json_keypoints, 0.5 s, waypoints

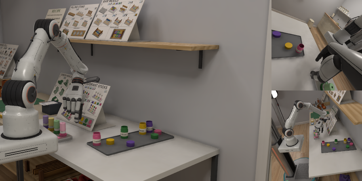R 440 236 124, -3 -2 -100, -62 -79 4, 30, tips 21 31 177, 22 103 178, 9 62 104, -14 57 90, -31 56 83. Base. Camera -337 -1416 626, 57 80 -19, 82 -58 1
{"arm": {"points": [444.3, 238.7, 244.0, 455.9, 255.8, 123.2, 425.1, 216.5, 125.0], "thumb": [21.2, 30.9, 176.6], "index": [21.9, 102.8, 178.5], "middle": [8.9, 61.5, 104.3], "ring": [-14.0, 57.3, 89.6], "little": [-30.7, 55.5, 82.9]}, "base": [0.0, 0.0, 0.000]}

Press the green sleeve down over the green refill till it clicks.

{"arm": {"points": [617.4, 133.4, 236.2, 629.7, 150.5, 115.5, 600.6, 109.9, 117.1], "thumb": [21.3, 31.0, 176.6], "index": [21.8, 102.4, 178.4], "middle": [8.9, 61.8, 105.1], "ring": [-14.0, 57.3, 93.6], "little": [-29.7, 55.5, 84.8]}, "base": [-0.1, 0.0, 0.000]}
